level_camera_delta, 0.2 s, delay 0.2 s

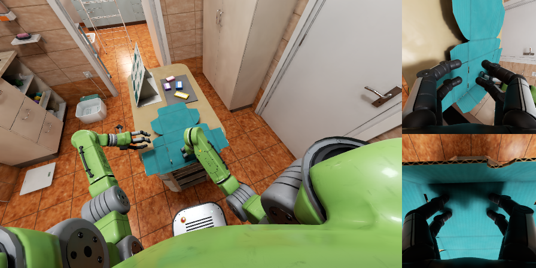R -47 724 346, -8 98 19, -93 0 -37, 70, tips 18 -43 146, 18 43 146, -18 43 147, -18 -43 146. L -301 639 372, 67 65 36, 66 -74 13, 35, tips 18 30 146, 18 -21 145, -18 -21 145, -18 21 145. Base. Head -14 57. Camera 1603, 0 84 55, 100 0 0

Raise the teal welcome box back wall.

R502505496525499509501t500500500i500500502m500500500r500500500 L484524507537506474509t500500501i500491502m500491502r500509502 B500500500
